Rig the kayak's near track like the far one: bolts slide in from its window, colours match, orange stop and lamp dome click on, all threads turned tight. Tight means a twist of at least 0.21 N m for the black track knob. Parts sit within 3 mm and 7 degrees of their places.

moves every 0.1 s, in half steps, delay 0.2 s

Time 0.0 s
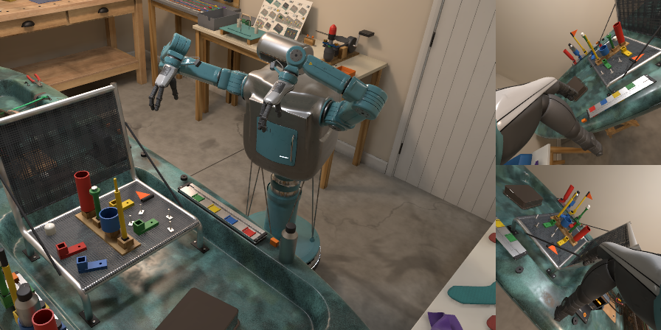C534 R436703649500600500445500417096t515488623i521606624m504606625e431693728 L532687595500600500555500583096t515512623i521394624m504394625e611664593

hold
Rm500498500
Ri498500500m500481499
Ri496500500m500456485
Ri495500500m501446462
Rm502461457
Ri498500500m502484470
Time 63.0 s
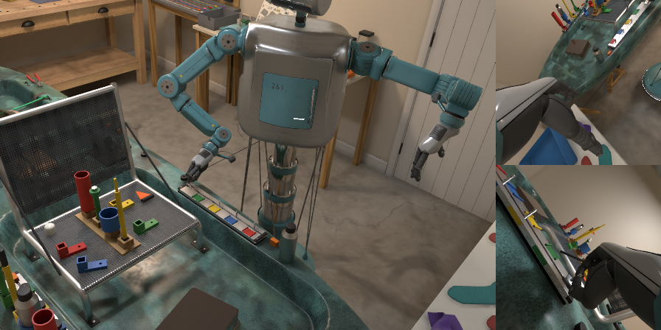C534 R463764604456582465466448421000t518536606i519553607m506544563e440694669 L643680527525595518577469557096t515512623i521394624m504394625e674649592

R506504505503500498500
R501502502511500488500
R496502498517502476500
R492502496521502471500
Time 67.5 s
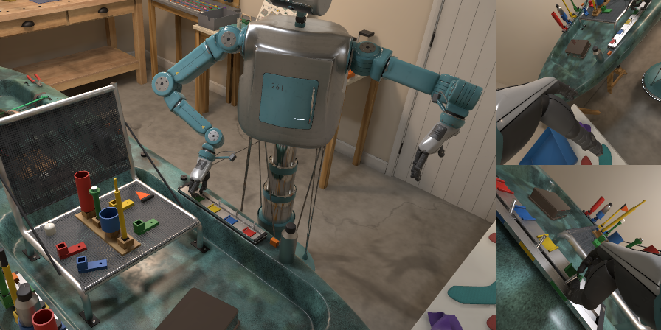C534 R472767590493599487452485414007t518531606i518563608m506543574e436690659 L643680527525595518577469557096t515512623i521394624m504394625e674650592

R498458504
R497462502
R498472501
R500484500
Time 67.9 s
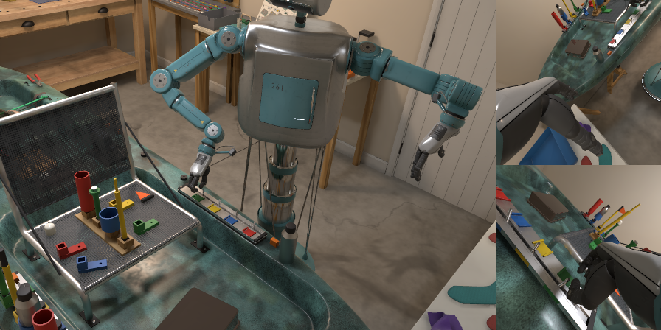C534 R471760590493599487452485414007t518531606i518563608m506543574e434687660 L643680527525595518577469557096t515512623i521394624m504394625e674650592

hold
hold
hold
Rt500499501i500501502m500500501
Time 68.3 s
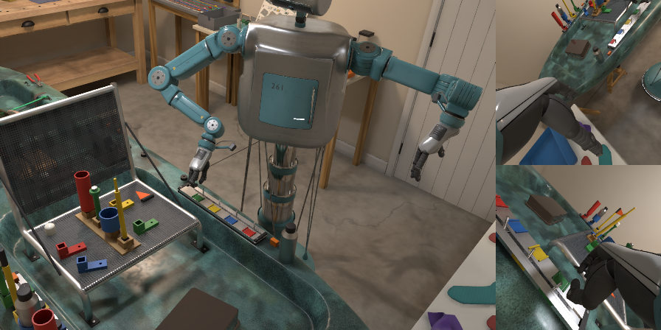C534 R471756590493599487452485414007t518531606i518563608m506543574e433686661 L643680527525595518577469557096t515512623i521394624m504394625e674650592

Rt500493509i499510511m499501512
Rt501480517i501525517m498512533
Rt499467515i504535512m498541546
Rt498467507i506527505m501554537
Rt498478500i505513500m502548516
Rt498489498i503507499m502527502
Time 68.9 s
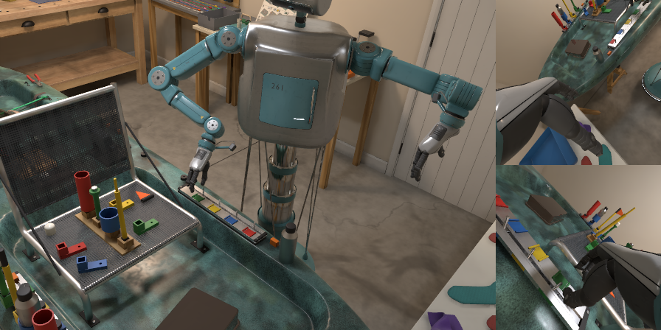C534 R471757590493599487452485414047t518511623i518589625m504557610e433686661 L643680527525595518577469557096t515512623i521394624m504394625e674650592

hold
hold
hold
hold
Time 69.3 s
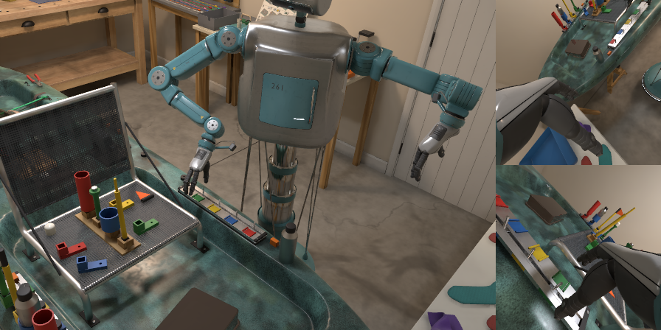C534 R471757590493599487452485414096t515488623i524604625m506606625e433686661 L643680527525595518577469557096t515512623i521394624m504394625e674650592

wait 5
Rt500503501i500499500
R500496500t500511502i500494501m500494500
R502490499t500516501i500489500m500488500
R502482496t500513500m500488500
R504476495t500510500i501496498m500488500
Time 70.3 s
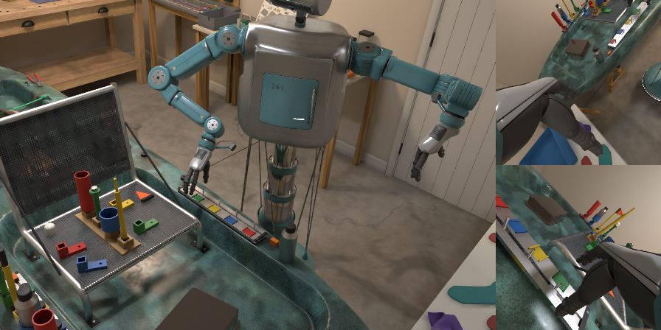C534 R471756590493599487452485414090t515495625i523597627m506602625e433685661 L643680527525595518577469557096t515512623i521394624m504394625e674650592

R508472490t500511500i501494499m500488500
R511468485t500512500i500488500m500488500
R516462481t500505500i500488500m500489500
R519460478t500503500i500495500m500495500e503500473
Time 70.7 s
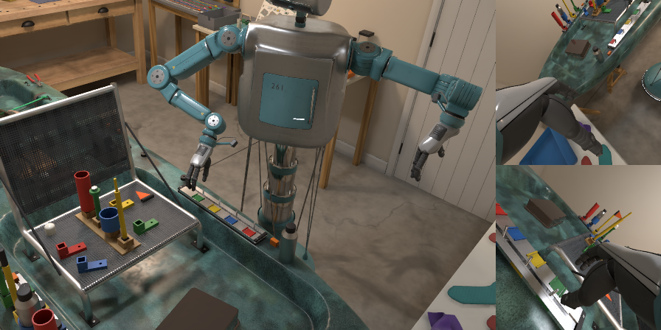C534 R473751589493599487452485414061t515510625i524588625m506586625e432685660 L643680527525595518577469557096t515512623i521394624m504394625e674650592

R522460475t500502500i500495500m500496500e506502469
R523462474t500503500e510506469
R525462473i500498500m500497500
R524462471t500501500i500499500m500499500
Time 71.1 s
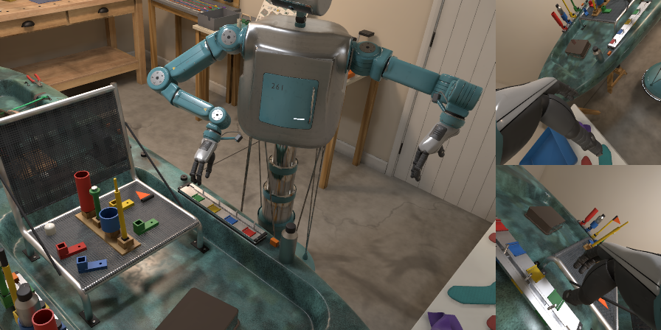C534 R477742584493599487452485414047t515515625i524578625m506577625e433685655 L643680527525595518577469557096t515512623i521394624m504394625e674650592

R521468474
R520474476
R518478480
R514482485
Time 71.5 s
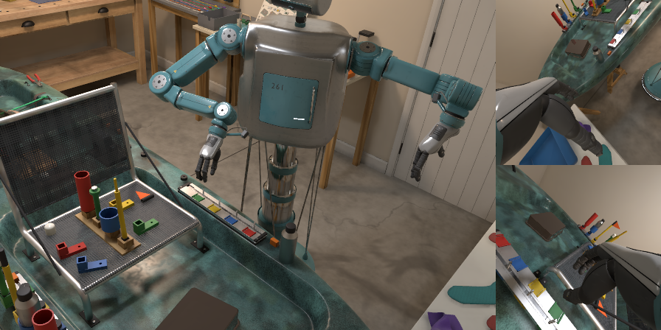C534 R482735578493599487452485414044t515517625i524576625m506576625e436687648 L643680527525595518577469557096t515512623i521394624m504394625e674649592

R511490488
R508496490
hold
hold
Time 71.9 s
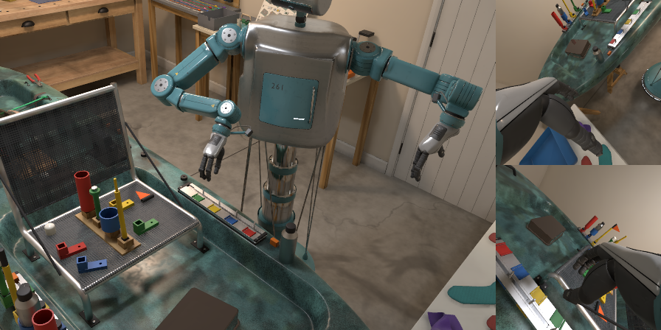C534 R485732575493599487452485414044t515517625i524576625m506576625e438688644 L643680527525595518577469557096t515512623i521394624m504394625e674649592

hold
B502497503
B508488513
B518477526
R493504497500500500500 B527466538
